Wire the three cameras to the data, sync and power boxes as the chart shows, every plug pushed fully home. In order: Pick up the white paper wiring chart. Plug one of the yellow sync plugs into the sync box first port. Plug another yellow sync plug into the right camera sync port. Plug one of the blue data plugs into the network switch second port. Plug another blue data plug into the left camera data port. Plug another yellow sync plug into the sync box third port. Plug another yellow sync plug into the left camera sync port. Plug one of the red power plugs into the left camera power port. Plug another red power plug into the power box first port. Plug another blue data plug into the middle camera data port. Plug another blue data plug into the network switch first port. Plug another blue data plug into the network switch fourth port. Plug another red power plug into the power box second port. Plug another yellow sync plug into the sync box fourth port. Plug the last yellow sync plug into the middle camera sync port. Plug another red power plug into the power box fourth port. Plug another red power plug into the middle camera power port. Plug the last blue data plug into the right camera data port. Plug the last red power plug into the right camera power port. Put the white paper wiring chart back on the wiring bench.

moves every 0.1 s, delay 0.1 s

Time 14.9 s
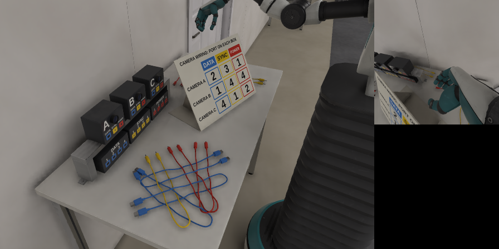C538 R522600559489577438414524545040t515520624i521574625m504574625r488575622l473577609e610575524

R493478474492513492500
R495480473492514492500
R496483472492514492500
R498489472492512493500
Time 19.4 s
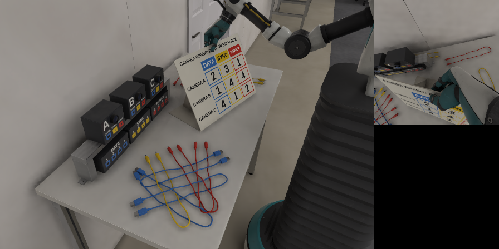C538 R527617535484566427437550559000t516536623i521549624m504552624r488550622l472551609e614599506

Rt504538481i499484491m501492496
Rt504534482i498482490r501495497
Rt504534482i496480490m500492497r502491496l501499500
Ri498479489m500492496
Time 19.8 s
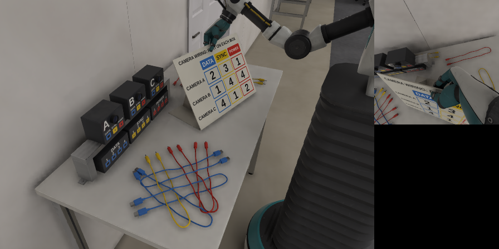C538 R527617535484566427437550559000t516538623i521550624m505550623r488550622l472551609e613599507

Rr501492496
Rt504535481l500499500
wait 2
R501497497
R501492497
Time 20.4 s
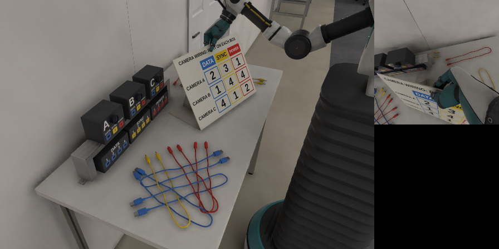C538 R527617535484566427437550559000t516537623i521549624m505550623r487549622l472550610e613599507

R501485497r502492496l501498499
R502478498
R502472498
R502470498
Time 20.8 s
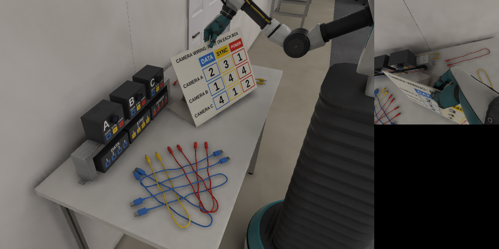C538 R527608535484566427437550560000t516537623i521549624m505549623r487548622l473548609e612597507

R501478497
hold
R501498497
hold
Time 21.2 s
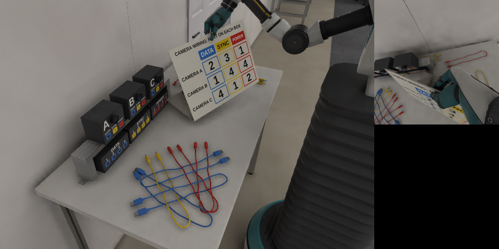C538 R526605535484566427437550560000t517537623i521549624m505549623r487547621l473548609e611595508

hold
R506495503498504498500
R511491508496508496500
R516488515495513495500
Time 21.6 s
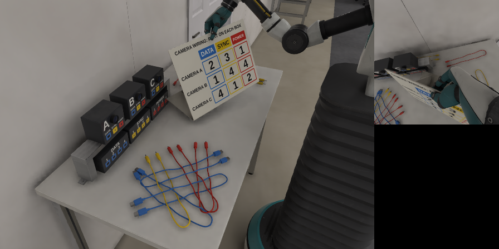C538 R529603538480564426443554562000t516537623i521549624m505549623r487548621l473548609e611595509

R520487520494516496500t503535481i498479488m500494497r502494497
R524489529494518499500
R527492536495519501500
R529496542496519504500r501495497
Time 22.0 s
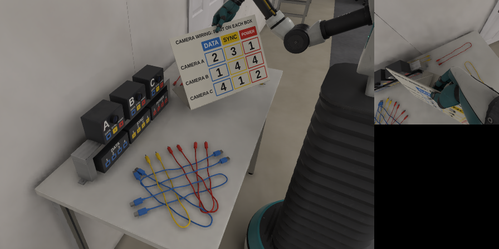C538 R537599550463560429460559570000t516537623i520549624m505549623r488548622l473548609e618598516

R531500545496518505500
R533504547497517506500
R533505548498516505500
R534506548500515504500
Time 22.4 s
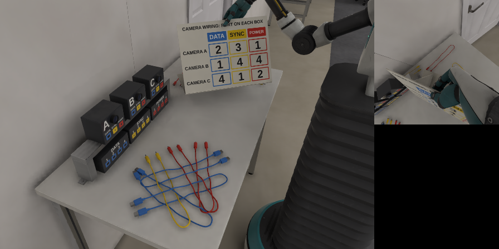C538 R547601568445554437471559576000t516537623i520549624m505549623r488548621l473548609e633603528

R533505547501514501500
R534505546501514499500
R534504546502514498500r500496498
R534503546502515498500
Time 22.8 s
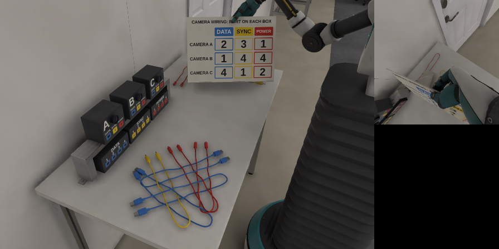C538 R559603587434555449486557581000t516537623i520549624m505549623r488548621l473548609e646603537

R535502547502515499500
R535499546501515499500
R535496546501515500500r501495498
R534489545501515500500
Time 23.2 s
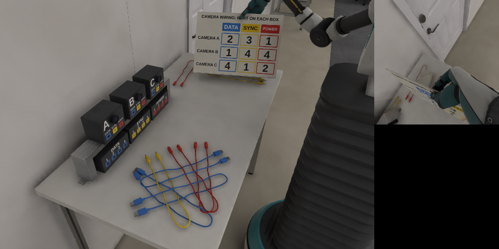C538 R574603610425557466505555583000t516537623i520549624m505549623r487548621l473548609e656599543

R533486544501514500500
R531490541500513501500
R529500536499512501500
R521516523499509500500t504535481r502494497
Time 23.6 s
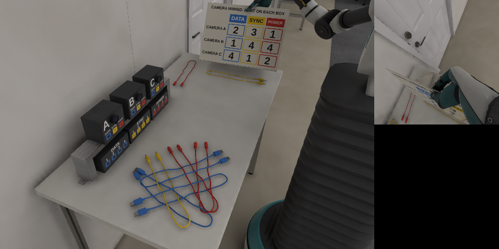C538 R583601625421557478517556581000t516537623i520549624m505549623r487548622l473548609e660593549

R512525510
R504528500
R503523497
R502512496r501495498
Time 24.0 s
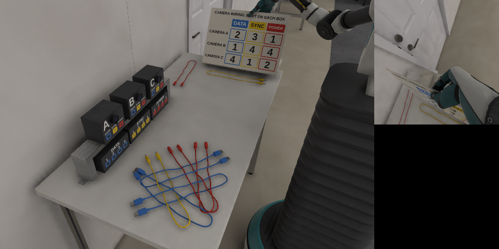C538 R585611628421558480520556581000t516537623i520549624m505549623r488548622l473548609e662595547

hold
R504498498500501501500
R504498498
hold
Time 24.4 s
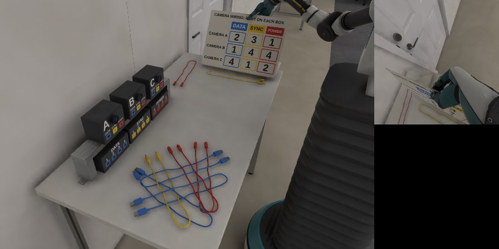C538 R586613628420557481521556581000t516537623i520549624m505549623r488548622l473548609e662596547

hold
R503501498
R503504498
R503506497
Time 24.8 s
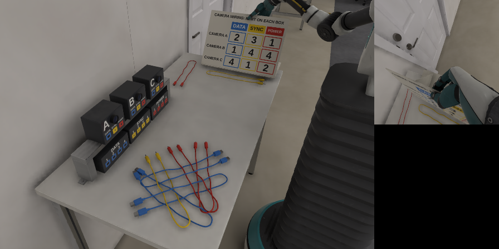C538 R585614628420557481521556581000t516537623i520549624m505549623r488548622l473548609e662596547

R503505497
R503504498
R504503498
hold
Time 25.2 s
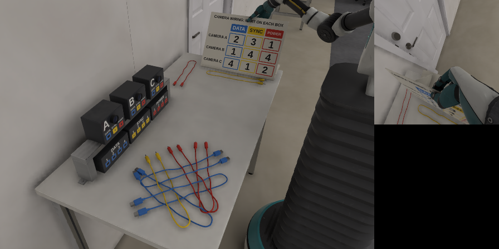C538 R585616628420557481521556581000t516537623i520549624m505549623r488548622l473548609e662597546

hold
hold
R503500498
R503501498
hold
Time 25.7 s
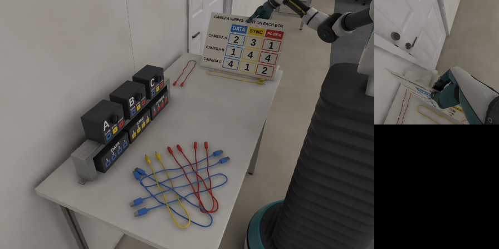C538 R586617628420557481521556580000t516537623i520549624m505549623r488548622l473548609e662597546

hold
hold
R503500497
R503501497
hold
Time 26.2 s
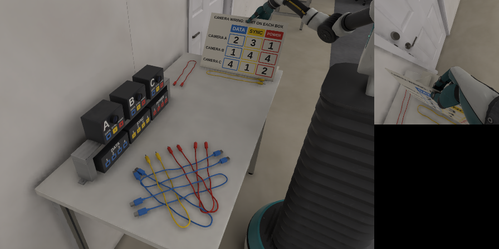C538 R586617628420557481521556580000t516537623i520549624m505549623r488548622l473548609e663597546

hold
R502498497i498478487
hold
hold
hold
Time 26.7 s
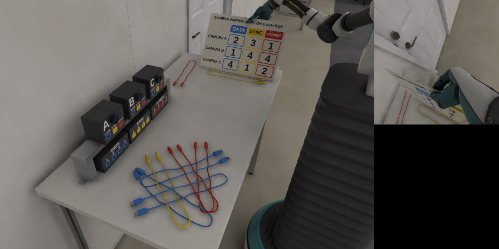C538 R585617628420557481521556580000t516537623i521549624m505549623r488548622l473548609e662598546

Rt503532484i498481489m500495497r500496498
Rt501515495i499491496m500498499r500498499
Rt500499500i500501500m500501500r500501500
Rt500498500i500503500m500503500r501503500l500503500
Rt500496499i500504500m500505500r500505500l499505500
Rt499488500i501518501m500514501r500520500l499519501
Rt499484500i500522500m500519501r500525501l499523501
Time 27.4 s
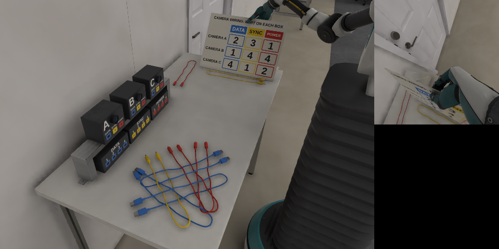C538 R585617628420557481520556580005t516533623i521553624m505553623r488552622l473552609e662597546

Rt499489501i500517500m499516501r500518500
Ri499507500m499509501l501509500
Rm499504501l501505500
Ri500501501m499502501r500501499
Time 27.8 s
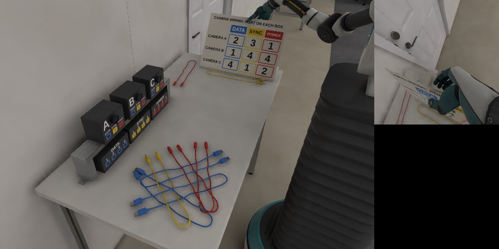C538 R585617628420557481520556580038t515520624i521573625m505572625r488573622l472573610e662597546

R505494501t500499500i500502500m500503500r500502500l500504500
R507486505
R510475511i500501500m500502500
R511467515t500499500
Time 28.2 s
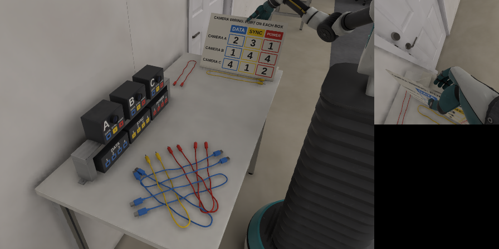C538 R587613631420557481521556580041t515519624i521575625m504575625r488575622l473578610e661594548

R512462517
R512461516
R510471510
hold
